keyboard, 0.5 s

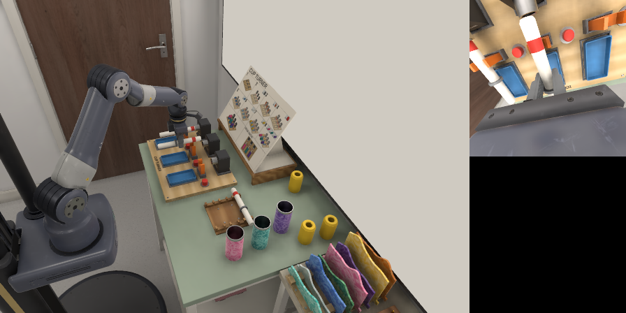R -194 871 1103, 0 100 0, 37 0 -93, 20. Base. Camera 977, 3 65 76, 100 -5 0

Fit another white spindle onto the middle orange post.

> d1 f12 x19
